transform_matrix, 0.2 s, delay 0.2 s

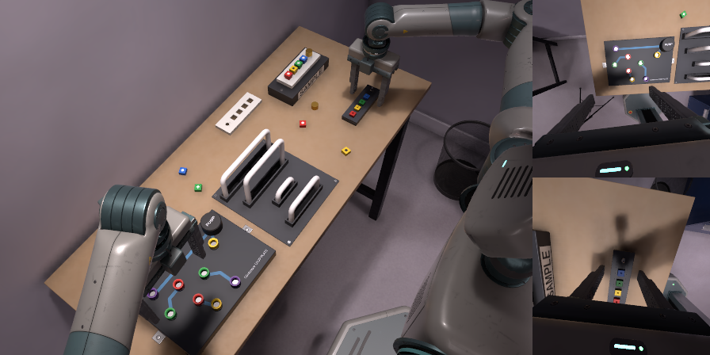R 471 -542 30, 0 0 -100, -100 8 0, 77. L 511 237 266, 0 0 -100, 0 -100 0, 128. Base. Camera 179 386 1065, 32 -44 -84, -85 -52 -6
right matrix: -0.085 -0.996 -0.004 0.471 -0.996 0.085 0.001 -0.542 -0.001 0.004 -1.000 0.030; gripper: 0.077
left matrix: 1.000 0.001 -0.002 0.511 0.001 -1.000 0.001 0.237 -0.002 -0.001 -1.000 0.266; gripper: 0.128
base: 0.000 0.000 0.000

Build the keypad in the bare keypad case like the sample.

right matrix: -0.084 -0.996 -0.004 0.514 -0.996 0.084 0.001 -0.511 -0.001 0.004 -1.000 0.078
left matrix: 1.000 0.001 -0.002 0.511 0.001 -1.000 -0.001 0.236 -0.002 0.001 -1.000 0.265
